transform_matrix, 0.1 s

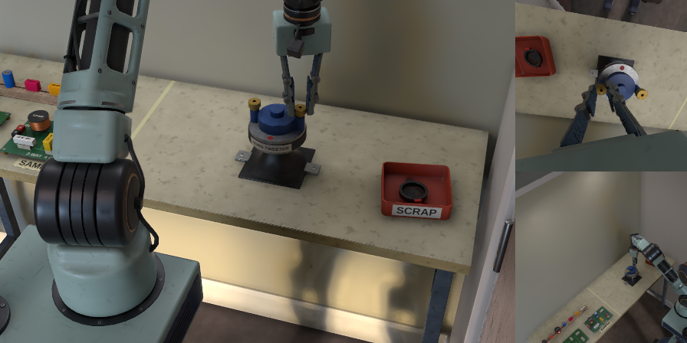R 564 -124 160, 0 0 -100, -39 92 0, 22. Base. Camera -526 -402 944, 72 24 -64, 30 -95 -2
matrix: -0.921 -0.389 0.003 0.564 -0.389 0.921 0.001 -0.124 -0.003 0.000 -1.000 0.160; gripper: 0.022
base: 0.000 0.000 0.000

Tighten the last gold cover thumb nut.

matrix: -0.997 0.080 0.002 0.565 0.080 0.997 0.008 -0.124 -0.001 0.008 -1.000 0.161; gripper: 0.013
